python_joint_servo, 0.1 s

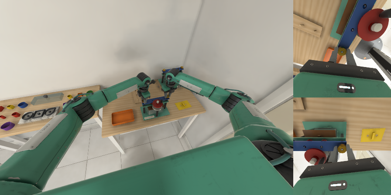R joints 55 46 -62 90 -113 91 26, 620 -317 988, 0 0 -100, 20 -98 0, 27. L joints 69 -2 -82 65 -113 88 -9, 617 -118 990, 0 0 -100, -96 -26 0, 27. Torso joints 798. Base. Camera 133 -22 1587, 64 -16 -75, -24 -97 0
right.servo_j([0.961, 0.809, -1.083, 1.577, -1.981, 1.590, 0.459])
right.gripper.move(0.027)
left.servo_j([1.209, -0.040, -1.440, 1.130, -1.966, 1.541, -0.152])
left.gripper.move(0.027)
torso.move(0.798)
base.move(0.000, 0.000, 0.000)

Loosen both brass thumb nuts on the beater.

right.servo_j([0.999, 0.821, -1.138, 1.577, -1.951, 1.566, -0.036])
right.gripper.move(0.001)
left.servo_j([1.173, -0.044, -1.382, 1.137, -2.029, 1.579, 0.335])
left.gripper.move(0.000)
torso.move(0.797)
